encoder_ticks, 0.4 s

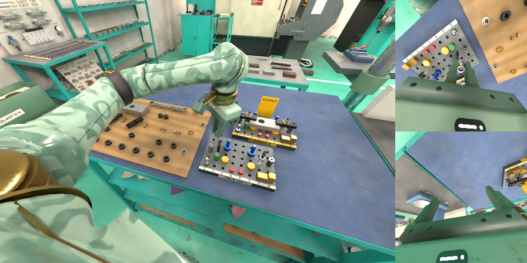R joints 133 63 -116 116 -122 82 -149, 533 -305 1059, 48 0 -87, 0 100 1, 110. L joints 90 39 -72 108 135 -132 86, 470 167 991, 0 1 -100, 50 87 1, 16. Torso joints 286. Base. Camera 156 43 1323, 59 38 -71, 54 -84 0
3565,2763,728,3373,666,2984,354,110,3075,2487,1230,3280,3581,550,3030,16,286,0,0,2048

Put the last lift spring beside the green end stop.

3566,2764,728,3372,667,2984,352,110,3063,2464,1230,3271,3558,562,3033,0,285,0,0,2048
